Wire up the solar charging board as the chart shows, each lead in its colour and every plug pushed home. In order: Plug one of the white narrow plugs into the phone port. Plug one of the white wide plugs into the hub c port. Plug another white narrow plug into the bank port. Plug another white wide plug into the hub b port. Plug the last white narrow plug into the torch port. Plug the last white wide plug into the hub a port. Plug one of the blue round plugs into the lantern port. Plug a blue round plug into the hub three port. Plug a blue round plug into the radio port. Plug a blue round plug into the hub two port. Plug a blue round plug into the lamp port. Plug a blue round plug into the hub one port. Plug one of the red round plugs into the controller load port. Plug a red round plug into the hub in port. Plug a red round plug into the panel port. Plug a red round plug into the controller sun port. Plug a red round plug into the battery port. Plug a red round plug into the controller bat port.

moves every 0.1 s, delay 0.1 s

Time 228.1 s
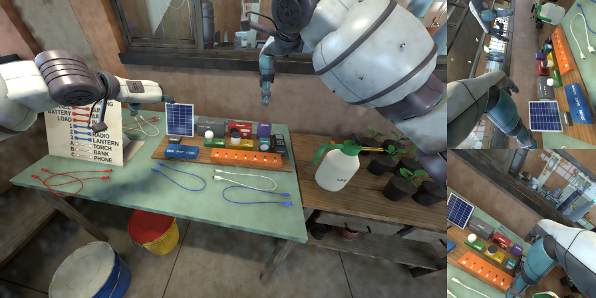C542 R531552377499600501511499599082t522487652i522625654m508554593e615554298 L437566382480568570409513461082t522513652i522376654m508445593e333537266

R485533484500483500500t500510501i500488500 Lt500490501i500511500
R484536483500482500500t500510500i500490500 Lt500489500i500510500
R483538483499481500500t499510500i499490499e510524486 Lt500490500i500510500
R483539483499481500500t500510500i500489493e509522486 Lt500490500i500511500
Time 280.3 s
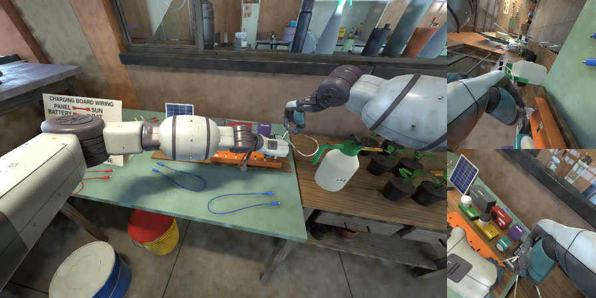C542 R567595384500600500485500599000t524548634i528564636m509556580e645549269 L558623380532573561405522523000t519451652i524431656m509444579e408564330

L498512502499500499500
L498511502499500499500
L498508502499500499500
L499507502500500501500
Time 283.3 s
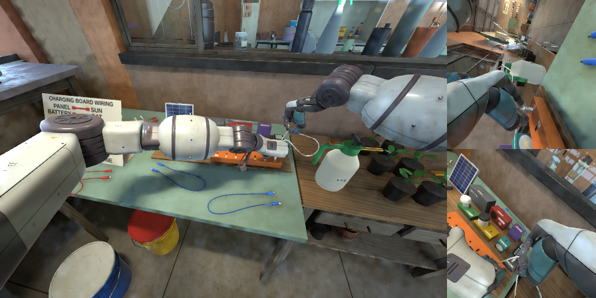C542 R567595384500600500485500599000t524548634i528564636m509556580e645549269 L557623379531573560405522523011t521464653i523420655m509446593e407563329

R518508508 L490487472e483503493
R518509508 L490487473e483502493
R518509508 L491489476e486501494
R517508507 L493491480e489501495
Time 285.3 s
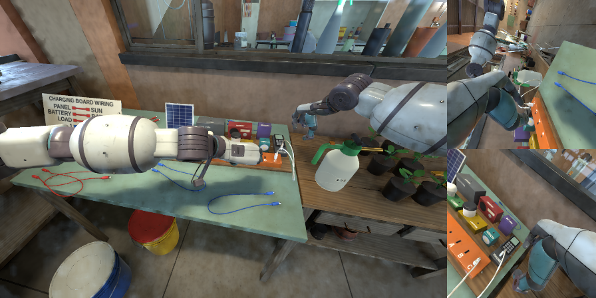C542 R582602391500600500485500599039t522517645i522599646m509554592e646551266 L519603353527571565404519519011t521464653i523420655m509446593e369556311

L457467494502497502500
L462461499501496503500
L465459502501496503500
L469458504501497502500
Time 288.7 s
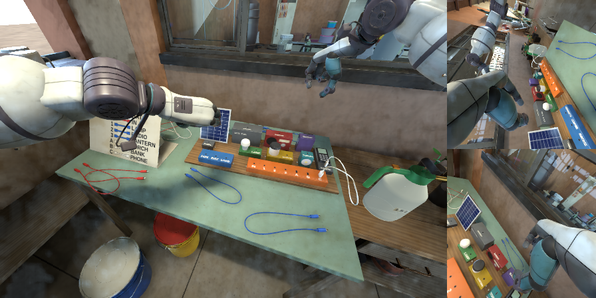C542 R581555391500600500485500599039t522517645i522599646m509554593e643533270 L485567354515568571401512510011t521464653i523420655m509446593e343532285

B524539539
B523536537
B521533534
B519529530
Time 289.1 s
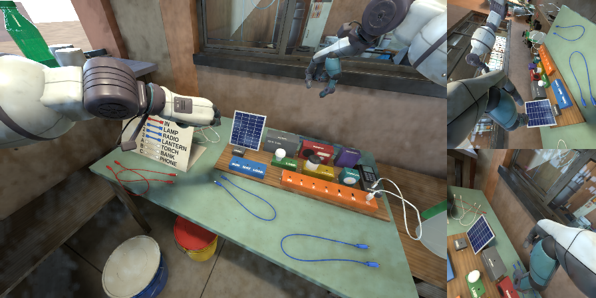C542 R581555391500600500485500599039t522517645i522599646m509554593e644533270 L485567354516568571401512510011t521464653i523420655m509446593e344532284

B516525526
B513519521
B509514514
B505507507
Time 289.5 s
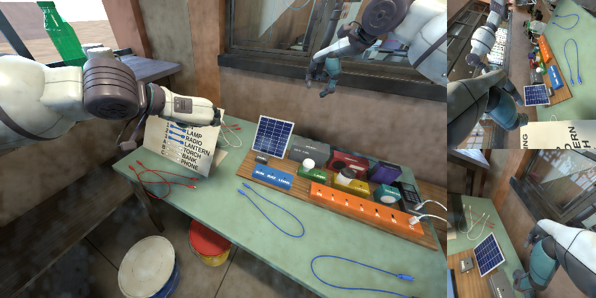C542 R582555391500600500485500599039t522517645i522599646m509554593e643533271 L485567354516568571401512510011t521464653i523420655m509446593e343532284

hold
hold
hold
hold
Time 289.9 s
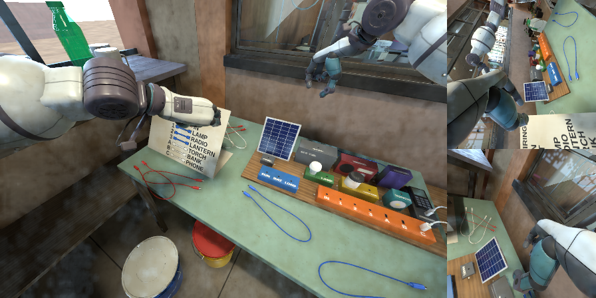C542 R582555391500600500485500599039t522517645i522599646m509554593e644533271 L485567354516568571401512510011t521464653i523420655m509446593e343532285

hold
R487506505500499500500t501501497i501498497
R476513509500498500500t502505491i502495491
R464520514500497500500t502508489i502492489
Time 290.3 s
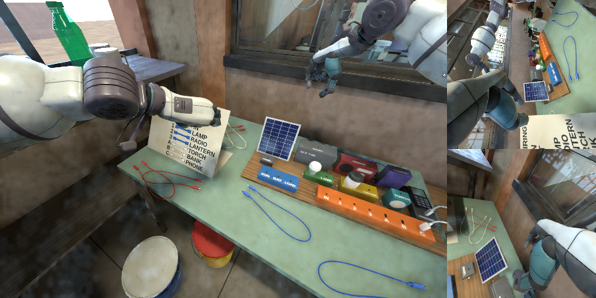C542 R580556391500600500485500599038t522518644i522598646m509554593e643533271 L485567354516568571401512510011t521464653i523420655m509446593e343532285

R457523517500496500500t501510492i502491492e480506524
R452525518500496500500t501510496i502491497e477506526
R451526518500496500500t500508499i501490500e474508528
R452528517500496500500i500495500e474512526
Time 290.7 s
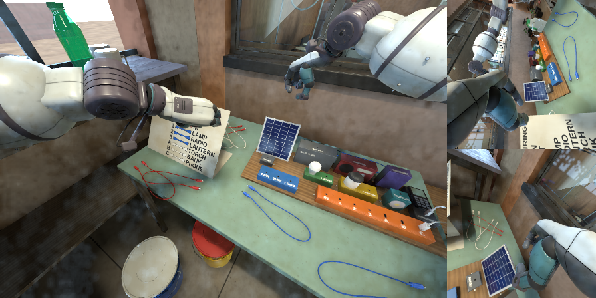C542 R564565398500600500480500598022t524528633i525588635m509554593e635536281 L485567354515568571401512510011t521464653i523420655m509446593e343532285

R454530517501496500500t500503500i500495500e474512524
R456533516501496500500t501500500
R458537515501496500500t500501500i500497500
R463543513501496500500t500502500
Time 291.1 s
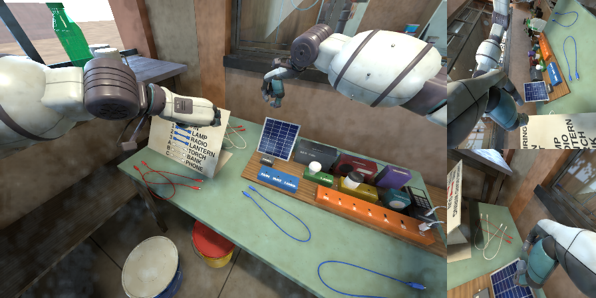C542 R543579406500600499473501596013t524533633i526580635m509554593e621543294 L485567354515568571401512510011t521464653i523420655m509446593e343533285

R468546512501496500500t500502500e479520515
R476551509500496500500t500501499i500498499m500500499e484521510
R482553507500496500500t500501500i500500499m499500500
R488555504501496500500i500499500
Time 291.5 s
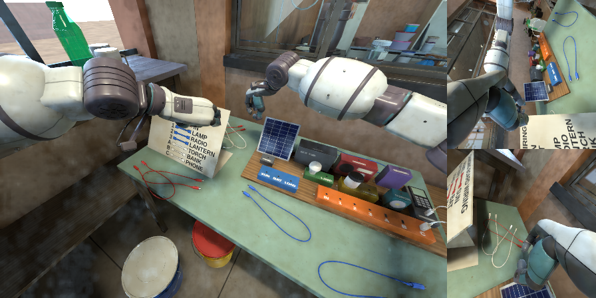C542 R531595410501600499469501595011t524535633i526579635m509554593e615548299 L485567354515568571401512510011t521464653i523420655m509446593e343532285

R491554503501496501500t500502500i500498500m500500498
R495549502501497501500t500503499i500497499m501499496e494523500
R495544502501498500500t500501500i500501500m501500500
R496537501501499500500m500500502
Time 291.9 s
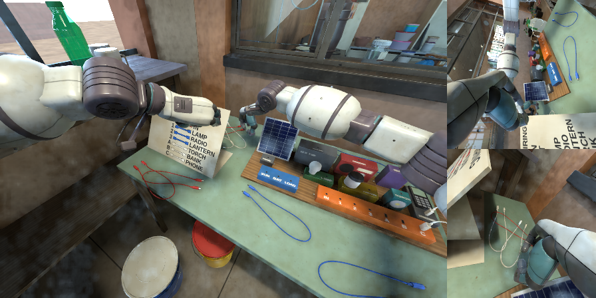C542 R527617412500600499464501593008t524537633i526577635m509554591e611560300 L485567354515568571401512510011t521464653i523420655m509446593e343532285

R496531500
R499517501
R500507500
hold
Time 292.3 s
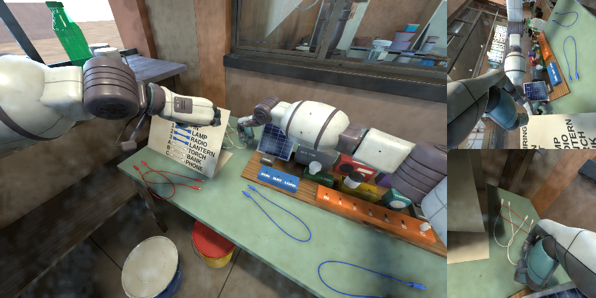C542 R526629412500600500463500593009t524537633i526579635m509554593e609566299 L485567354515568571401512510011t521464653i523420655m509446593e343532285

hold
hold
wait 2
R501499500 L501500500
hold
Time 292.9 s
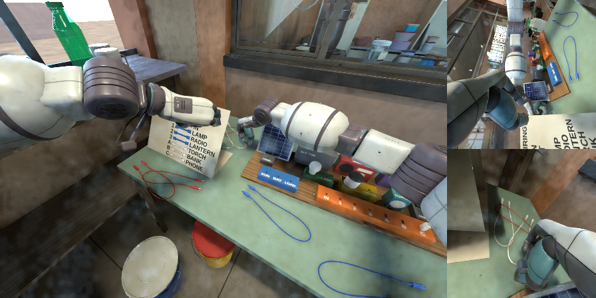C542 R526629412500600500463500593009t524537633i526579635m509554593e609566299 L485567354516568571401512510011t521464653i523420655m509446593e343532285

hold
hold
R501507501
R501513501500499500500
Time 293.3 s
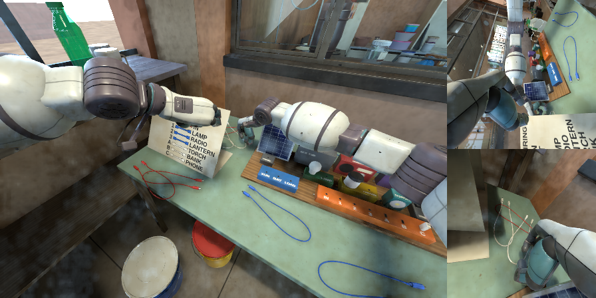C542 R526629412500600500463500593009t524537633i526579635m509554593e609566299 L485567354515568571401512510011t521464653i523420655m509446593e343532285

R502519500501499501500e500507498
R502520500501499501500
R502520499501499500500
R500518499
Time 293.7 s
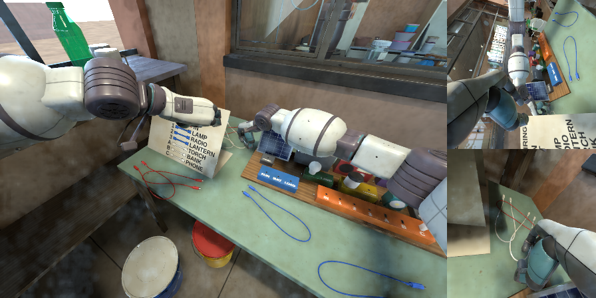C542 R527637413499600501462499592009t524537633i526579635m509554593e609569299 L486567354516568571401512510011t521464653i523420655m509446593e343532285

R500514500
R500512500
R500510500
R500507500
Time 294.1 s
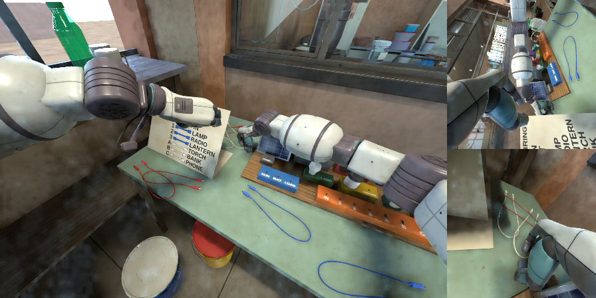C542 R527643412500600501461499592009t524537633i526579635m509554593e608572298 L486567354515568571401512510011t521464653i523420655m509446593e343532285

hold
Ri500501501
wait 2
R500506499t500504500i500498501
R500508499500500500500t500505500i500496501
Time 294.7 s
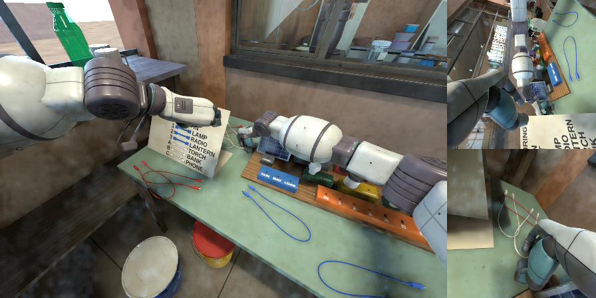C542 R527643413500600502461498592009t524537633i527579634m509554593e608573298 L486567354516568571401512510011t521464653i523420655m509446593e343532285

R500509499501500501500
Ri500496501
Ri500497501
Rt500502501i500497501
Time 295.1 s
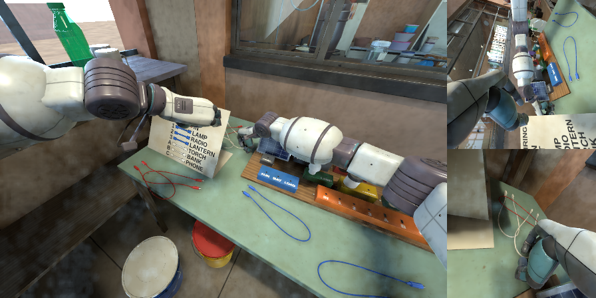C542 R527643413498600503461496592002t524542632i527574634m509554593e608574298 L486567354516568571401512510011t521464653i523420655m509446593e343533285

Rt500502501i500497501
Rt500503501i500497501 L500501501
Ri500497501
Rt500503501i500497501
Rt500503501i500497501
Ri500497501
R501506500t500503501i500497501
R501504500t500503501i500497501
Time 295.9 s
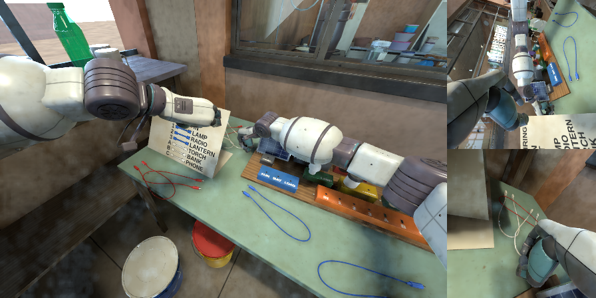C542 R527643413498600503461497592000t524547632i528567634m509554593e608574298 L485567354516568571401512510011t521464653i523420655m509446593e343533285

R501502500t500503501i500497501
R501500499t500504500i500497500
R501497500t500504500i500496500
R501494500t500500499i500499500
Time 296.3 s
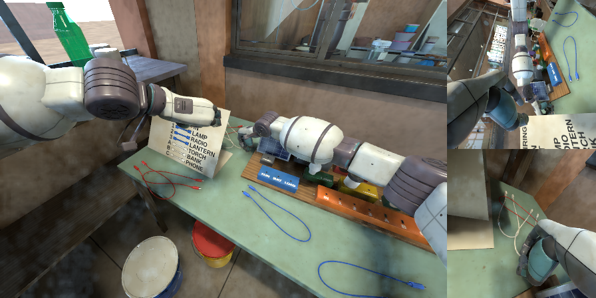C542 R527643412499600503461497592000t524548634i528566636m509554593e609574297 L485567354516568571401512510011t521464653i523420655m509446593e343532285

R500488500t501503498i501497498m500500499e503491501
R500483500t501506497i501495497m500499496
R500479500
R500480500m500500496
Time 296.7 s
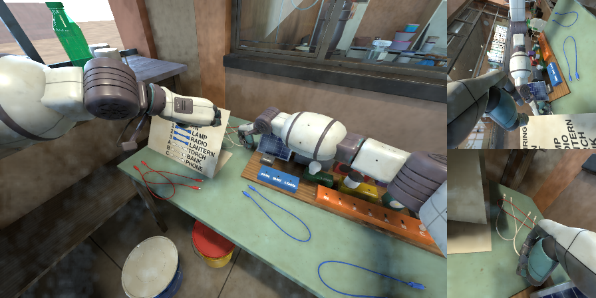C542 R527637412499600503461497592000t524548634i528565636m509554590e610571298 L485567354516568571401512510011t521464653i523420655m509446593e343532285

R500486500m500500496
R500494500m500500496
R500500500m500500496
Rm500500496
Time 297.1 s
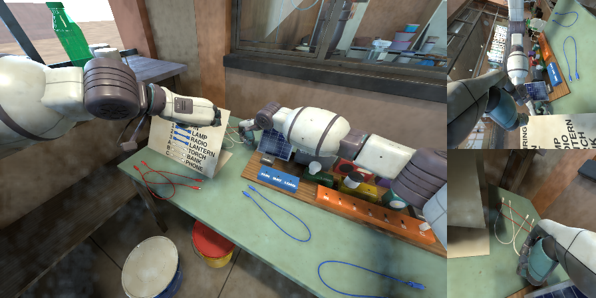C542 R527633412499600503461497592000t524549634i528565636m509554585e610568298 L485567354516568571401512510011t521464653i523420655m509446593e343532285

R500498501m500500496
R499490501t501505497m500501497
R497479503m500501498
R495468505m500502498e498483506
